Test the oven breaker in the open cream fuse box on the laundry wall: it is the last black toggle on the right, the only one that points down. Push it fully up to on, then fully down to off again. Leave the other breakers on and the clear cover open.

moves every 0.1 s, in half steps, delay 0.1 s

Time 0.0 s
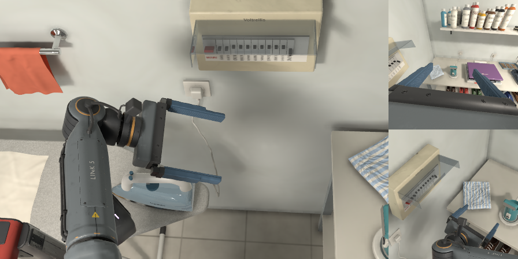C559 R482740380590542495491509401128e438700280

hold
R505504503502498501500
R511510508507496504500
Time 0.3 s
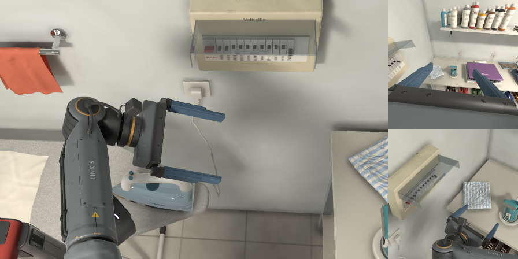C559 R482740380590542496491509401128e438700280

R522520519513490509500
R534530530521486516490
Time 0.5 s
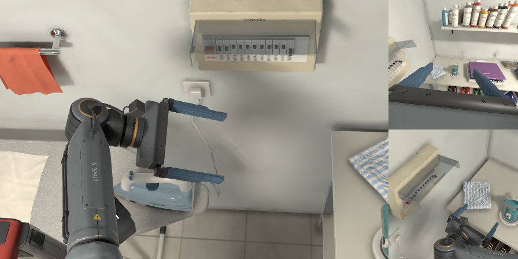C559 R483742382590544499493512401128e438700279

R545536535526482519500
R545538538529480518481
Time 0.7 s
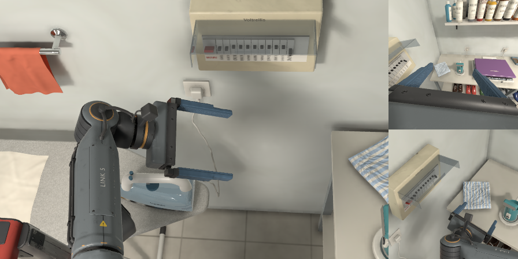C559 R487745385587549507497520402128e439700276

R544538540531478519500
R542538541531480519484
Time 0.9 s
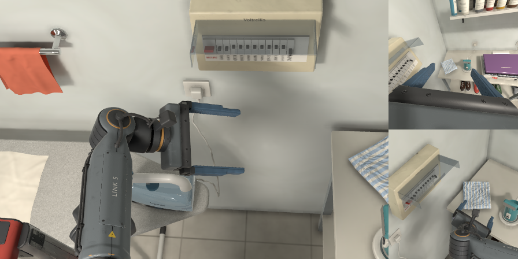C559 R492749389583553518502530405109e439701272

R542538541531480519500
R543536542531480519491
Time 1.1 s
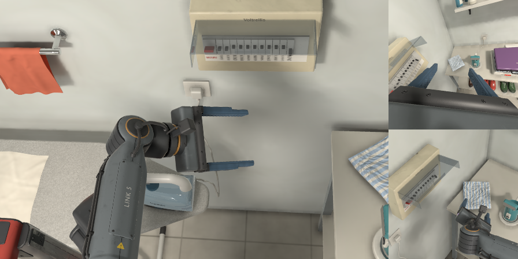C559 R497753393577556530506540409099e438701268

R543536542532480517500
R542536545532480517491
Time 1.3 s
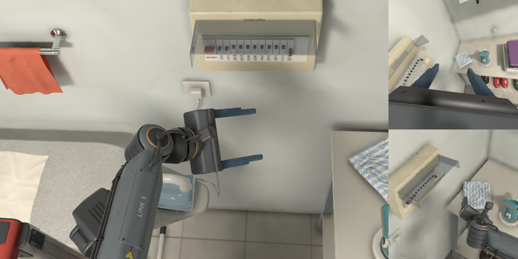C559 R501757398571557541509551414090e436701265

R541536547532480517500
R541534550532480517493
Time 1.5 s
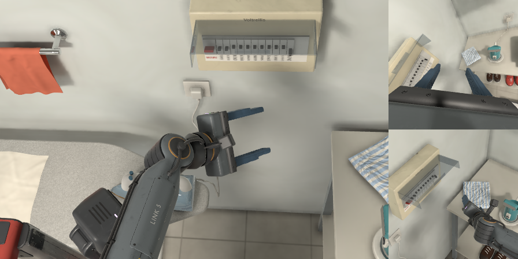C559 R506761403564556552511561421081e434702265

R539532553531480514500
R539528555531482514500
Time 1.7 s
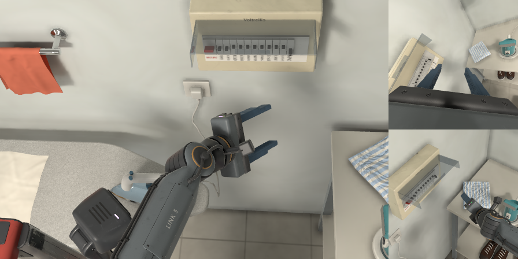C559 R510764408557553562512570429074e433701267

R536526556533482515500
R535520557533482515500
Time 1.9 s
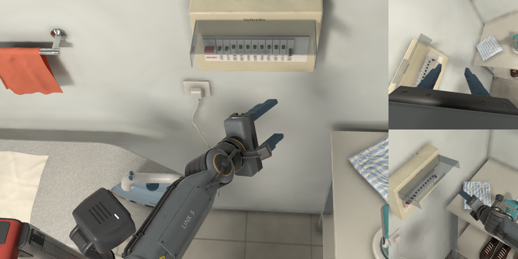C559 R514767414550549571512578438074e433701271

R531518560533480515500
R529516564533480515500
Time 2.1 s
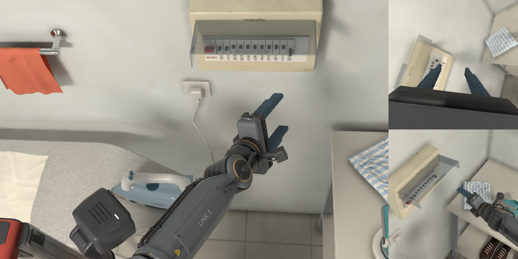C559 R517769420543543580511585448074e435700277

R529510564533480515500
R527506564534482514500
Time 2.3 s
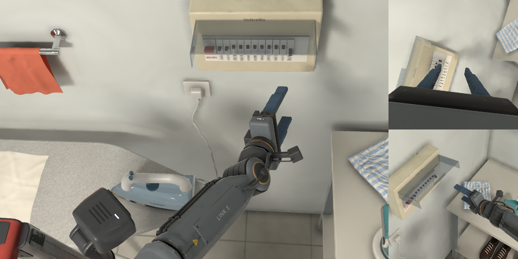C559 R520771427535535587509591459074e440700284

R524506565532482513500
R521504566532480513500
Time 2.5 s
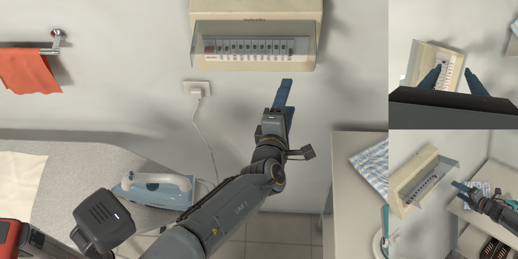C559 R523772433527526593507595471074e446701292

R519502565531480510500
R515500560529482509500
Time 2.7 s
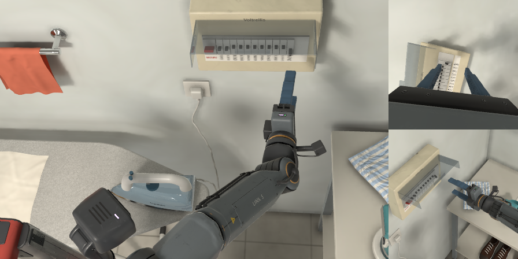C559 R525772440519517597504598482074e453703300

R512498550526486507500
R509498534519490506500
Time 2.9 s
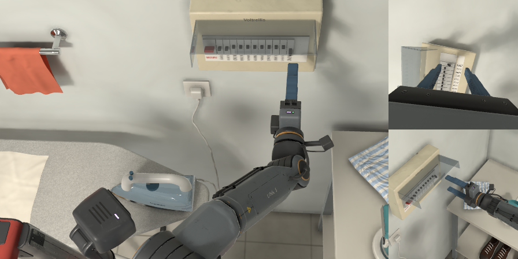C559 R527772447513508599502600492074e460706308

R505498521512494502500
R501498510506496501500
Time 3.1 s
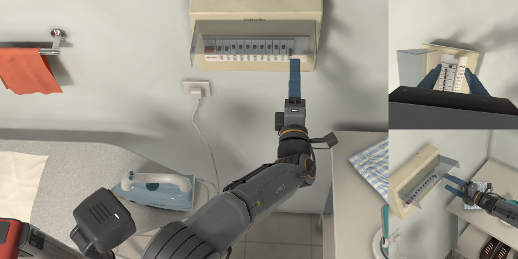C559 R528772450510502599500600498074e464708313

R500500504
hold
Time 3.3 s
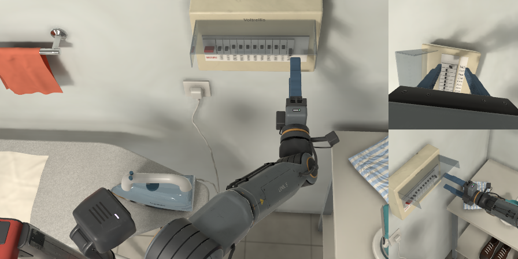C559 R528772451509500600500600500074e466709314

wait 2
R500496509500500500460
R498494521500502500460
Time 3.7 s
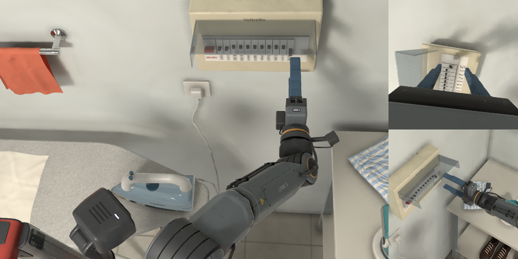C559 R528772451509500600500600500074e466709315

R497492535500502500460
R496492541500504500460
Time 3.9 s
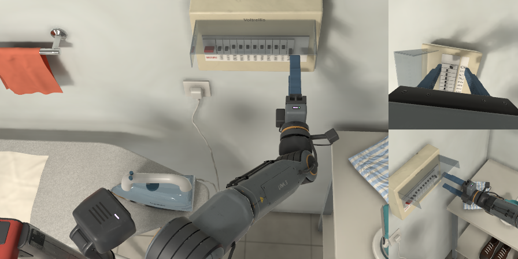C559 R528771453509500600500600500064e466710315

R501494539
R500496534
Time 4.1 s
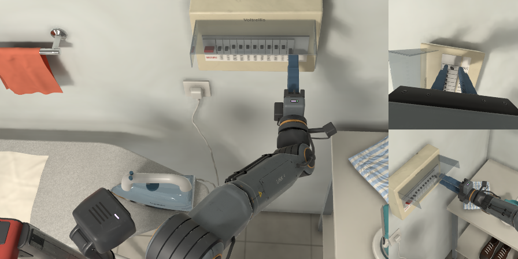C559 R527770457510500599500600500034e466711318

R503496524
R500492516
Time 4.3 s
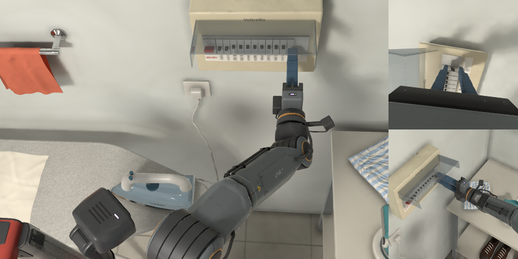C559 R528770461511500599500600500033e467712320

R501486507
R501484503
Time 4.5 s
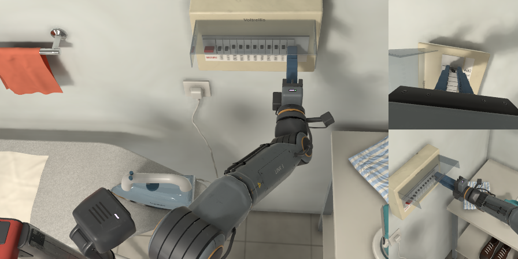C559 R527769463511500599500600500024e467712320

R500482500
R500480500
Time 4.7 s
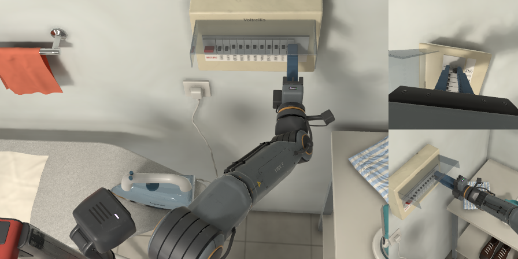C559 R528768463511501599500600499025e467712320

R500484500
R500492500
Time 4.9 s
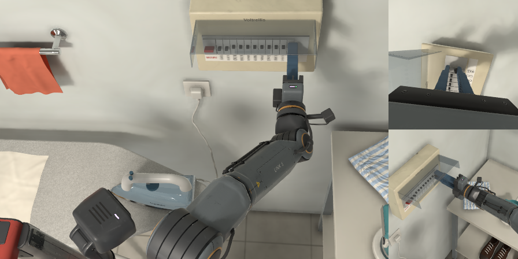C559 R528766463511501599500600499024e466711319

R500498500
hold
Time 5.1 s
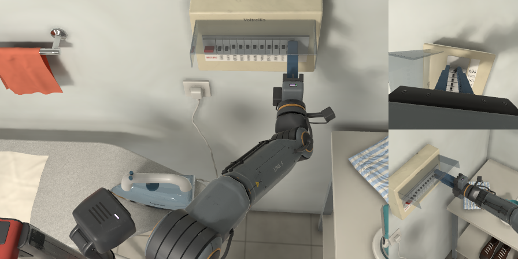C559 R528765463511500599500600500024e466711319

hold
R500506500
R500514500
